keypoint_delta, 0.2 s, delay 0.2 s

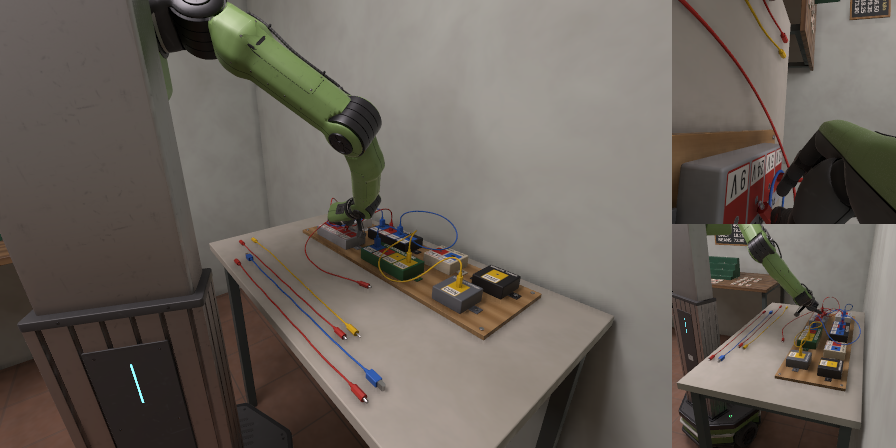R 21 380 1000, 25 60 76, -94 -5 34, 3, tips 13 38 123, 16 66 127, 7 44 64, -10 38 58. Base. Camera 1258, -1 36 93, 100 2 0

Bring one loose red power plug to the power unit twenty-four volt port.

R496480508508508491490509496t501491502i499502499m500499507r500501506 B500500500
